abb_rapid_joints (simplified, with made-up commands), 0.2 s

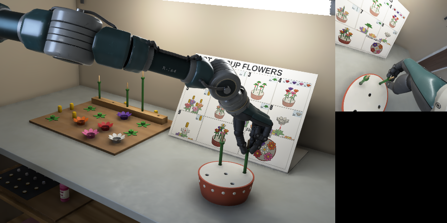R joints 92 105 -115 49 120 -36 -24, 223 -842 127, 2 -2 -100, 72 -69 3, 5, tips 15 38 124, 24 60 125, 6 55 125, -10 43 56, -22 42 51. Torso joints 752. Base. Camera -699 -898 543, 90 26 -34, 29 -96 3
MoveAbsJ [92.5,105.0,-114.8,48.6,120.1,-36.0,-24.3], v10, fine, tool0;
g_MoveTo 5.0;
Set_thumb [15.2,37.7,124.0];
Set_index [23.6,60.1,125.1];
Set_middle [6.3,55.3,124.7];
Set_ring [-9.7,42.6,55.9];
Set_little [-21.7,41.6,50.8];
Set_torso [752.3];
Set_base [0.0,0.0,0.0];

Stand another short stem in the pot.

MoveAbsJ [92.6,105.0,-115.0,48.5,120.2,-35.9,-24.3], v10, fine, tool0;
g_MoveTo 5.8;
Set_thumb [15.2,36.7,124.0];
Set_index [23.6,61.1,125.1];
Set_middle [6.3,56.3,124.7];
Set_ring [-9.8,42.6,57.0];
Set_little [-21.0,40.8,51.8];
